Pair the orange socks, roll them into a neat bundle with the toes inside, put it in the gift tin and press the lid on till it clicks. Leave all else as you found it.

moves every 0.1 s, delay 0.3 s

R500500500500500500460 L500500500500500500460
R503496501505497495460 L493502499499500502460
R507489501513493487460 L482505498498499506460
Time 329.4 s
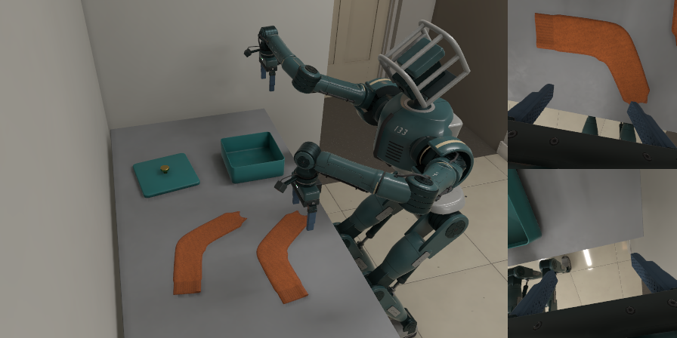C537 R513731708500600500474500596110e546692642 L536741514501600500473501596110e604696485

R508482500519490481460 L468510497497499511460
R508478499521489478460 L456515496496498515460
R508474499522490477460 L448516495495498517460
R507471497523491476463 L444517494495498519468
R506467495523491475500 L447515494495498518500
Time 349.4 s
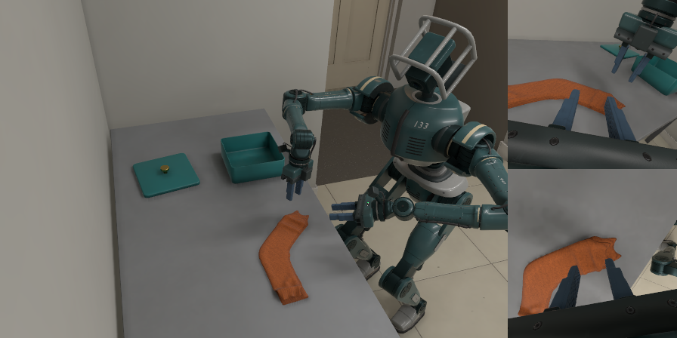C537 R532757556493599492565511575038e535712635 L560750529408529526528503596038e681719492

B492487517
B494491512
B496494507
hold
hold
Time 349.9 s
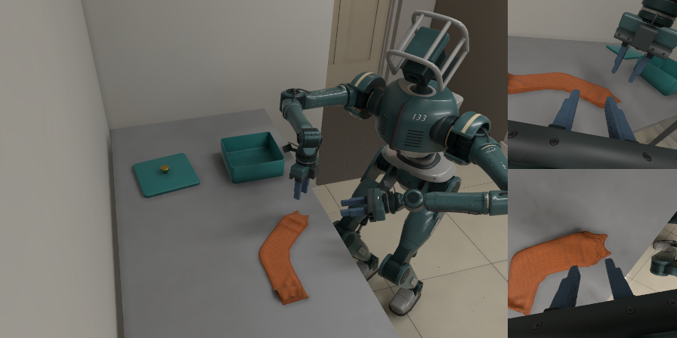C537 R538757557494599491556511582038e533712636 L569750534406529516518503598038e692719507

hold
hold
hold
R500511499500500500514 L500500500500500500527
R499523499
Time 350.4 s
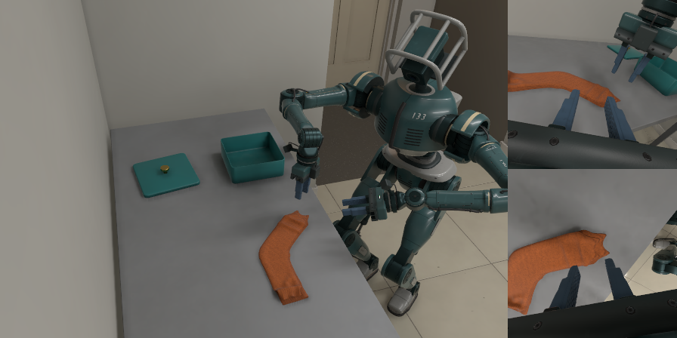C537 R539757558494599491555511583038e533712636 L570750534405529515517503599038e693719510

R499530498
R499531498
R499532498
R499531498
R499525499
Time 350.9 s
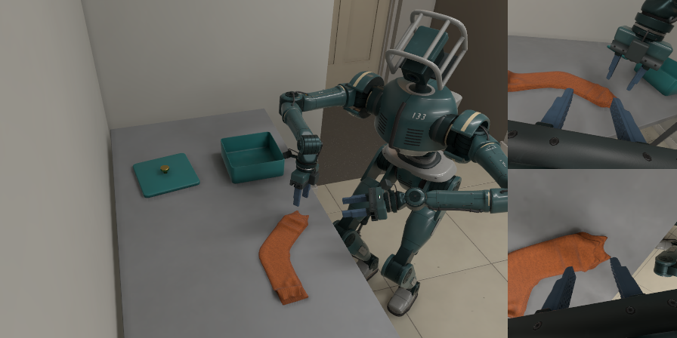C537 R539765557494599491555511583052e533716636 L570750535405529515517503599060e693719510

R500518499
R499514500
R500512500
R500507500
hold
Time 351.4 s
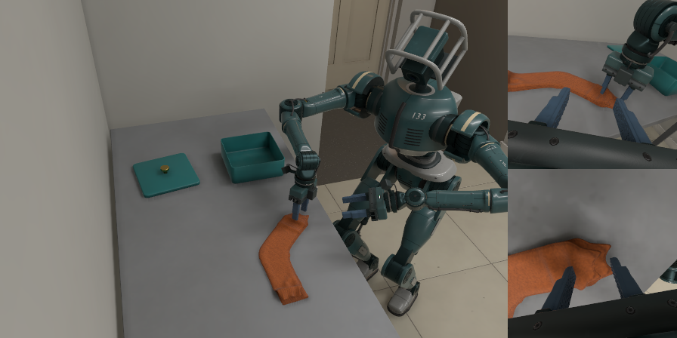C537 R538779556494599491555511583052e533723636 L570750534405529515517503599065e693719510

hold
R499502498500500500460
R498502496500500500460
R496502494500500500460
R496502495499500500460
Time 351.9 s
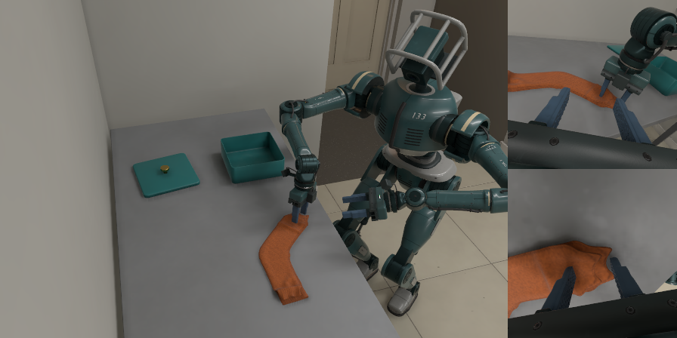C537 R538782556494599491555511583052e533724636 L570750535405529515517503599065e693719510

R497502496499500500468
R497502496
R497502496
R497502496501500500500
R497503496
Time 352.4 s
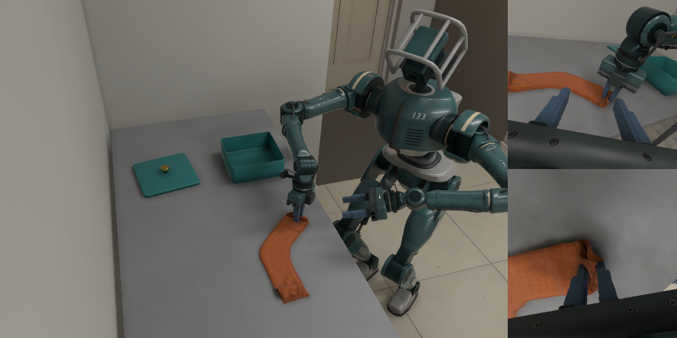C537 R537782554494599490555511583010e534724634 L570750535405529515517503599065e693719510

R497503496
R498503497
hold
hold
hold
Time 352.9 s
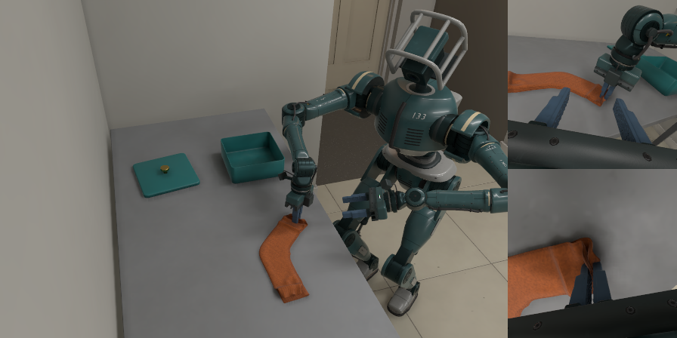C537 R535782552494599491555511583005e535724632 L570750535405529515517503599065e693719510

R500491500
R500480500
R500471501
R499468502
R498464503501496497500
R497460504501492494500
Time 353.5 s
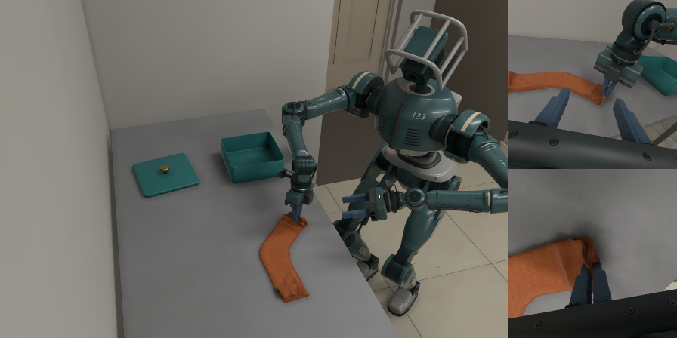C537 R535778551494599491556511582005e535722631 L570750534405529515517503599065e693719510

R496457505501490493500
R495456507502490493500 L498500501
R495456507502490493500 L490500504500502501500
R495458507501490493500 L481499507499504503500
R496469505501492495500 L473498511499505504500e474515499
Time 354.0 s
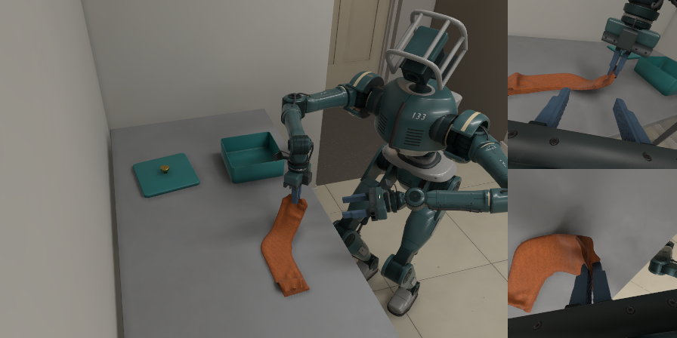C537 R534761553500600492550507587005e535714632 L570750535405529515517503599065e693719510

R498480503501495497500 L469496515500505504500
R499491501501497498500 L465496518501505505500
L463495520502505507500
R500500500500500500500 L463495522503505507500
L465494523504505507500
